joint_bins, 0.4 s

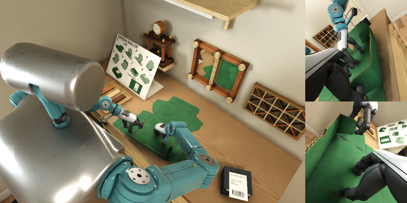R joints 58 21 -90 73 80 -36 -29, 448 -16 17, 0 0 -100, 26 97 0, 45, tips 16 15 124, 21 74 125, 4 76 125. L joints 11 37 -34 104 65 -44 -41, 387 120 48, 13 -23 -97, -44 86 -26, 30, tips 16 -16 107, 16 -78 107, 6 -43 74. Torso joints 443. Base. Camera -79 -398 1000, 53 44 -73, 64 -77 0

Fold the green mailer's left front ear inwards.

128 128 128 128 127 127 129 78 128 132 128 128 125 128 128 127 128 155 108 105 106 153 105 87 77 128 127 128 128 128 128 128 128 128 128 128 128 128
